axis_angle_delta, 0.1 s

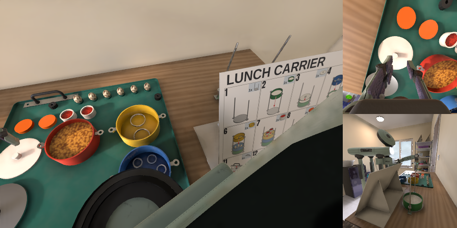R 582 245 81, 0 -1 -100, 8 -100 1, 36. Base. Head -33 55. Camera 217 -39 437, 48 -31 -82, -54 -84 0

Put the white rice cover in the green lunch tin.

position: 0.1 1.5 -0.1; rotation: 0.27 -0.17 0.95 1.6
base: 0.0 0.0 0.0
